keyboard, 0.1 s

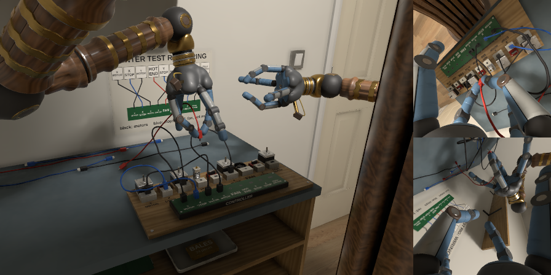R 134 197 930, -99 0 -15, 0 -100 0, 24, tips 0 -22 179, 144 0 160, 0 22 179, -146 0 158. L -20 283 764, 20 97 -10, -82 11 -56, 5, tips 0 11 179, 116 0 176, 0 -13 179, -116 0 176. Base. Camera 451, 0 37 93, 100 -1 0

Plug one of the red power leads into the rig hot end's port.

R> x1 L> d1 f18 s2 e1 j2 x5
